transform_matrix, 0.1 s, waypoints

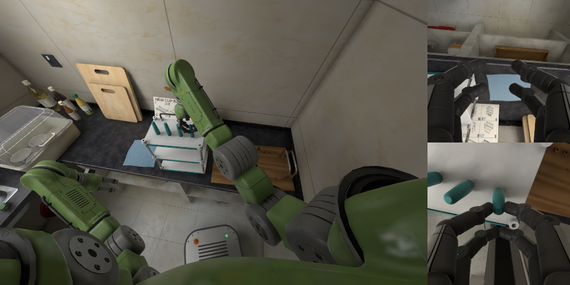R 549 26 396, 0 0 -100, 0 -100 0, 10, tips 18 -13 146, 18 13 147, -18 6 143, -18 -6 143. L 397 433 247, 22 -6 -97, 26 96 0, 32, tips 18 24 146, 18 -24 147, -18 -24 146, -18 24 146. Base. Camera 105 -10 892, 57 -9 -81, -16 -99 0
right matrix: 1.000 0.004 -0.001 0.549 0.004 -1.000 -0.001 0.026 -0.001 0.001 -1.000 0.396; gripper: 0.010; thumb: 0.018 -0.013 0.146; index: 0.018 0.013 0.147; middle: -0.018 0.006 0.143; ring: -0.018 -0.006 0.143
left matrix: -0.940 0.262 0.219 0.397 0.257 0.965 -0.055 0.433 -0.226 0.005 -0.974 0.247; gripper: 0.032; thumb: 0.018 0.024 0.146; index: 0.018 -0.024 0.147; middle: -0.018 -0.024 0.146; ring: -0.018 0.024 0.146
base: 0.000 0.000 0.000

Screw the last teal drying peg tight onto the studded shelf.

right matrix: 0.735 -0.678 -0.001 0.555 -0.678 -0.735 -0.004 0.039 0.002 0.004 -1.000 0.396; gripper: 0.000; thumb: 0.019 0.001 0.140; index: 0.018 -0.009 0.137; middle: -0.018 -0.006 0.138; ring: -0.018 0.006 0.138
left matrix: -0.939 0.262 0.223 0.398 0.257 0.965 -0.052 0.433 -0.229 0.008 -0.973 0.248; ring: -0.018 0.023 0.146
base: 0.000 -0.001 0.000
